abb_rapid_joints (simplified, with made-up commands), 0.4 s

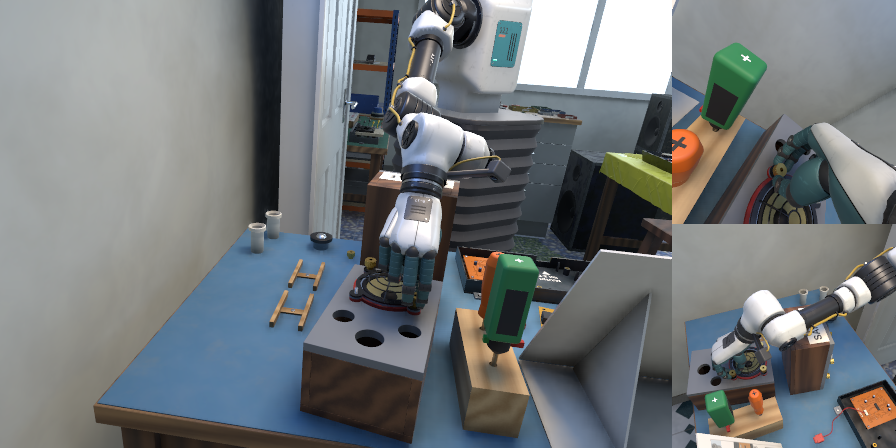R joints 34 33 56 10 -62 28, 544 -584 138, 0 0 -100, 74 -67 -1, 10, tips 14 36 124, 24 61 125, 6 60 125, -10 41 66, -22 39 59. Torso joints 440. Base. Camera 986 -962 456, -82 45 -36, 46 89 7
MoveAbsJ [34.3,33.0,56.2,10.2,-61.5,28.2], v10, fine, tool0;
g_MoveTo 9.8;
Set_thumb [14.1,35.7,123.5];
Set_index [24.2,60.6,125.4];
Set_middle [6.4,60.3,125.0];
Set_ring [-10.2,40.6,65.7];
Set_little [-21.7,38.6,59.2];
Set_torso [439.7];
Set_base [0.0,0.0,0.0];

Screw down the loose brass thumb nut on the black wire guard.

MoveAbsJ [43.4,25.9,41.7,-13.9,-68.3,61.9], v300, fine, tool0;
g_MoveTo 0.0;
Set_thumb [16.1,48.6,118.9];
Set_index [22.4,52.2,122.7];
Set_middle [5.9,52.7,122.0];
Set_ring [-10.2,40.5,62.5];
Set_little [-20.6,39.1,55.4];
